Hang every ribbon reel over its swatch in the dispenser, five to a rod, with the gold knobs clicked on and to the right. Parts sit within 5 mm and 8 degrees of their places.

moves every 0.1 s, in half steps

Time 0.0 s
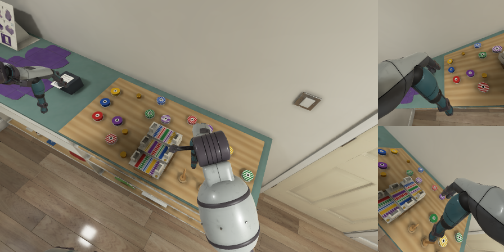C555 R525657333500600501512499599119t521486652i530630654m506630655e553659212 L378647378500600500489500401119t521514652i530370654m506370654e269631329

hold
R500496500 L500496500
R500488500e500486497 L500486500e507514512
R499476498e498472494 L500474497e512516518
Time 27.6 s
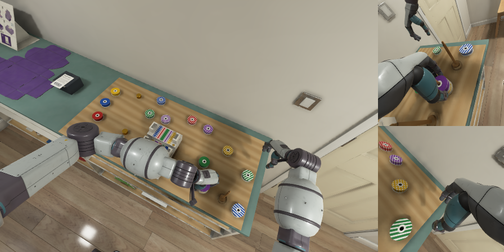C555 R627704350500600500511500599073t522511654i530604654m505605655e583667221 L542717314499600500408500462051t522477653i530406655m506404654e411673344

L500504500t500501500i500499500m500499500
Li500499500
L500490500t500501500i500499500m500499500
L500472500i500499500m500498500
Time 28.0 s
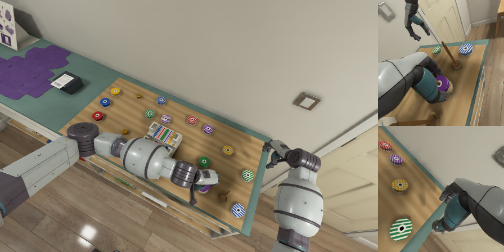C555 R627704350500600500511500599073t522511654i530604654m505605655e583667221 L542716314499600500408500462055t522478653i530404655m506402654e411673344

L500442500t500505500i500495500m500495500
L500414500t500510500i500492500m500492500
L499398503t500510500i500492500m500493500e514446520
L496394511m500496500e513440523
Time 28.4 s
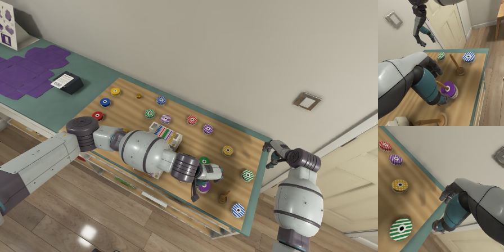C555 R627703350500600501511500599073t522511654i530604654m505605655e583667221 L542699315500600500408500462072t521487653i530396655m506395654e413667347

L487412528500498500500m500499500e497448523
L476440553500494500500m500501500
L464466580500490500500
L456484600500490500500
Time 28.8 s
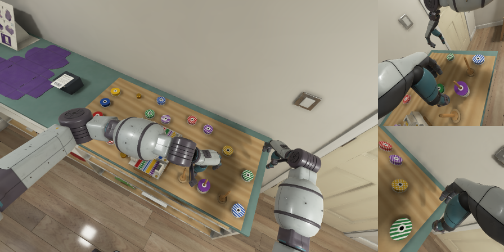C555 R627704350500600501511500599073t522511654i530604654m505605655e583667221 L538688324500600501409500458074t522489653i530395655m506395654e408659351

L451496609500490500500
R500500500 L448504612500488500500e431490517
L450508611500488500500e433490513
L452510610500488500500e436492510
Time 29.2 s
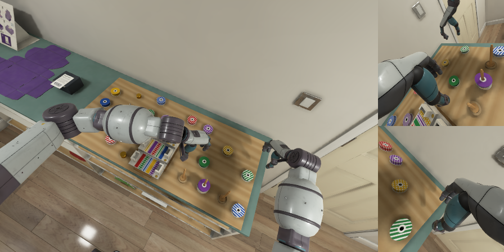C555 R627704350500600501511499599073t522511654i530604654m505605655e583667221 L527688348500600500413500451074t522489653i530395655m506395654e394657355

L450514611501488502500e442496507
L450516611501488502500e445496505
L450514611500488500500e447496505
L450512611500488500500e451494503
